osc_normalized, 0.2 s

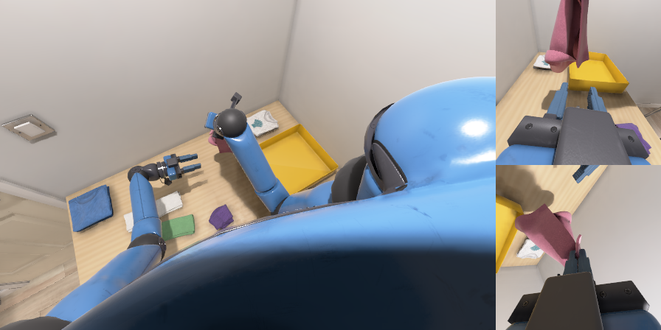R 533 -112 379, 66 6 -75, 42 80 44, 6. L 523 9 210, -3 -97 -22, -100 3 -2, 40. Base. Camera 86 -27 931, 40 -19 -89, -43 -90 0

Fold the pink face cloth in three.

[0.000, 0.000, 0.000, 0.000, 0.000, 0.000, 0.86, 0.007, -0.121, 0.013, -0.041, 0.003, -0.083, 0.28, 0.000, 0.000, 0.000]
